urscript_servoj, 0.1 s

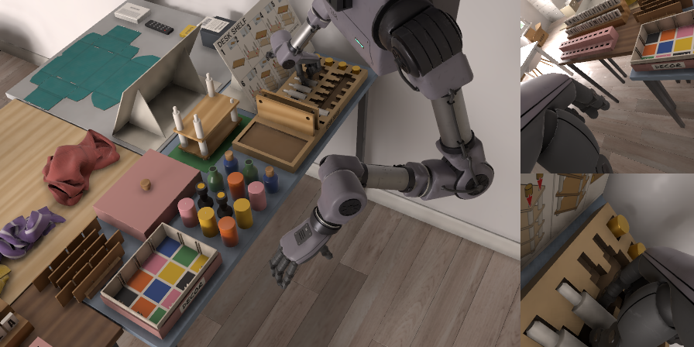R joints -33 33 62 32 -66 126, -61 -574 39, -8 32 -94, -83 -55 -12, 9, tips 15 30 124, 22 64 126, 5 43 73, -11 40 66, -27 38 59. L joints -22 12 136 8 -81 0, 333 301 322, -6 7 -100, -99 13 7, 96, tips 15 12 123, 26 -105 124, 5 -106 125, -16 -106 122, -40 -102 103. Torso joints 725. Base. Camera 564 931 1377, -17 -65 -75, -93 35 -9
servoj([-0.5815, 0.5827, 1.0755, 0.5625, -1.1597, 2.1990]) # right
rq_move(232) # right
set_thumb([0.015, 0.030, 0.124]) # right
set_index([0.022, 0.064, 0.126]) # right
set_middle([0.005, 0.043, 0.073]) # right
set_ring([-0.011, 0.040, 0.066]) # right
set_little([-0.027, 0.038, 0.059]) # right
servoj([-0.3802, 0.2147, 2.3793, 0.1445, -1.4075, 0.0078]) # left
rq_move(0) # left
set_thumb([0.015, 0.012, 0.123]) # left
set_index([0.026, -0.105, 0.124]) # left
set_middle([0.005, -0.106, 0.125]) # left
set_ring([-0.016, -0.106, 0.122]) # left
set_little([-0.040, -0.102, 0.103]) # left
set_torso([0.725])
set_base([0.000, 0.000, 0.0000])

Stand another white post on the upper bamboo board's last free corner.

rq_move(255) # right
set_thumb([0.017, 0.051, 0.117]) # right
set_index([0.020, 0.044, 0.118]) # right
set_middle([0.005, 0.043, 0.071]) # right
set_ring([-0.011, 0.040, 0.063]) # right
set_little([-0.027, 0.038, 0.056]) # right
set_base([0.000, 0.000, 0.0005])
